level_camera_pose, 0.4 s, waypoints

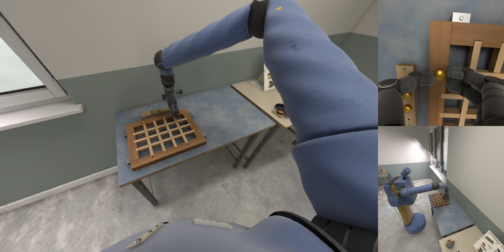R -117 587 669, 1 100 0, 40 0 -92, 23, tips 0 -23 158, 15 22 160, -15 23 160. Base. Head -5 47. Camera 644, 0 74 67, 100 0 0
R471647417501600500540500408023t500500500i500500500m500500500 B500500500 E500500

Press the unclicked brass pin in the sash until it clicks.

R472648414501600500540500408024t500499501
